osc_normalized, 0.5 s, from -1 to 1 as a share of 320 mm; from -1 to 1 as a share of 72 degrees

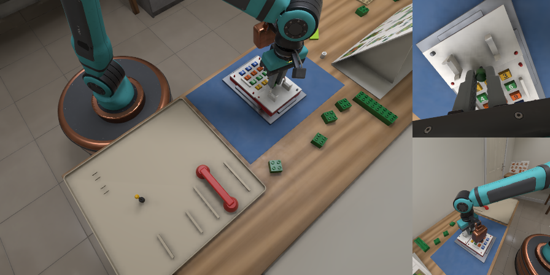R 733 204 70, 0 0 -100, -50 -86 0, 15. Camera 846 -274 646, -27 33 -91, 81 59 -3

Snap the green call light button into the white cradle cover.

[0.001, -0.002, -0.041, 0.000, 0.000, 0.000, 1.00]
